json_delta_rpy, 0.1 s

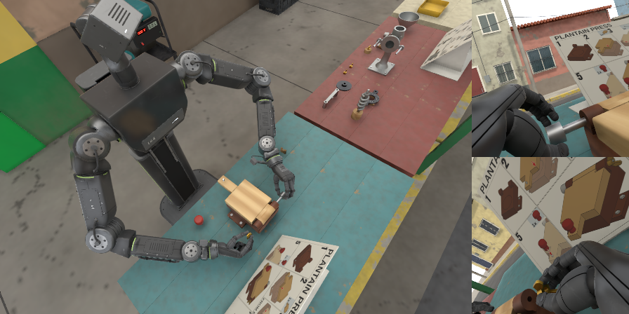R 558 -81 70, 12 99 -2, 96 -12 -26, 7, tips 12 28 105, 20 47 106, 6 49 105, -9 36 47, -18 35 42. L 569 123 73, 44 -53 -72, -84 5 -54, 29, tips 13 -18 104, 20 -60 105, 5 -60 105, -9 -34 55, -18 -33 50. Base. Camera 721 -224 923, -40 37 -84, 77 63 -9

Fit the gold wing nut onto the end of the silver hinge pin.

{"right": {"grip": 0.00}}
